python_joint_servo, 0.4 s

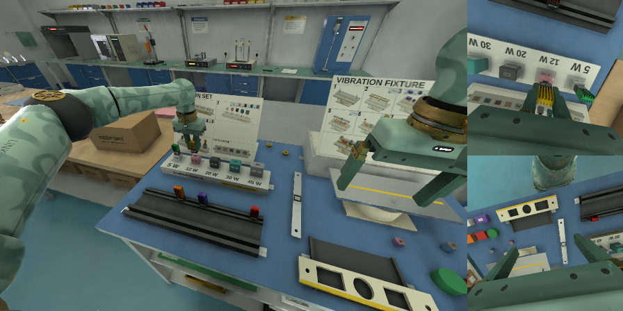R joints 137 43 -103 115 -97 110 -146, 413 -175 238, 0 0 -100, 0 100 0, 110. L joints 110 38 -109 63 133 -99 55, 619 321 87, 0 0 -100, -1 100 0, 25. Torso joints 273. Base. Camera 176 24 457, 74 22 -63, 28 -96 0
right.servo_j([2.388, 0.755, -1.803, 2.013, -1.686, 1.920, -2.557])
right.gripper.move(0.110)
left.servo_j([1.926, 0.657, -1.897, 1.108, 2.329, -1.735, 0.958])
left.gripper.move(0.025)
torso.move(0.273)
base.move(0.000, 0.000, 0.000)

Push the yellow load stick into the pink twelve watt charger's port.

left.servo_j([1.910, 0.656, -1.894, 1.104, 2.315, -1.720, 0.949])
left.gripper.move(0.000)
